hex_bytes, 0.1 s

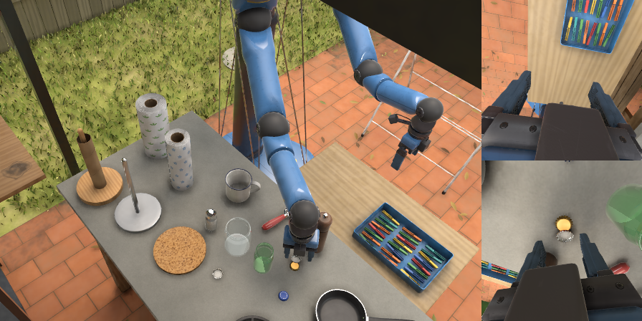R 215 1138 594, 8 100 2, -98 7 18, 56. L 599 1080 930, 0 100 0, -75 0 -66, 94. Base. Camera 1182, 3 77 64, 100 -4 0

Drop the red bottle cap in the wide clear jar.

7EB81284F8008008008A2800800800800800800000800800800
